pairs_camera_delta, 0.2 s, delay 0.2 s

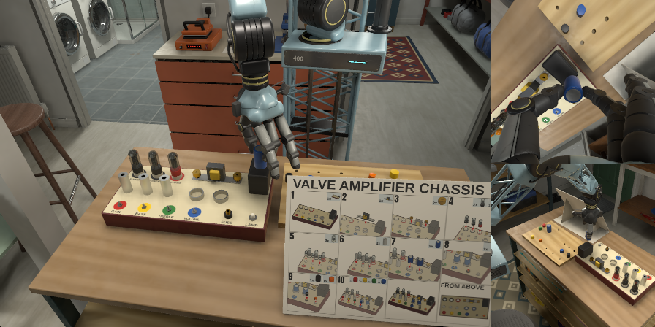R 37 -34 868, 8 82 57, 58 43 -69, 28, tips 0 -27 175, 30 99 175, 0 24 177, -30 95 176. Base. Camera 708, -5 -79 -61

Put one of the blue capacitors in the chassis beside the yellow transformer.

position x=-94 y=+27 z=+6 rotation rx=-0.1 ry=+0.0 rz=+0.2 grip=-15 thumb thumb_x=+0 thumb_y=+18 thumb_z=-6 index index_x=+0 index_y=+0 index_z=+0 middle middle_x=+0 middle_y=-27 middle_z=-11 ring ring_x=+0 ring_y=+0 ring_z=+0 | base forward=+0 left=+0 turn_left=+0.0
